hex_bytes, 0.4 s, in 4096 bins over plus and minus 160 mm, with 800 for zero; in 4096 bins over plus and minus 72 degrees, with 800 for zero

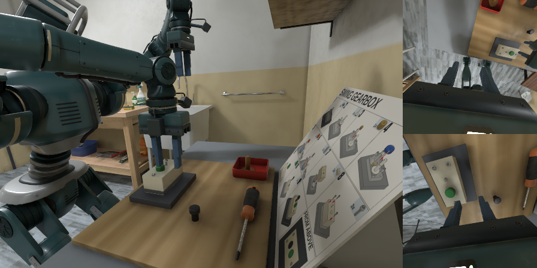R -91 191 460, 0 100 0, 94 0 -35, 40. L -57 -20 725, 0 100 0, -35 0 -94, 50. Base. Camera 1159, -2 26 96, 100 6 0

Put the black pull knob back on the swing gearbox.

5F3B5485A800800800A328008008008008008008C2800800800
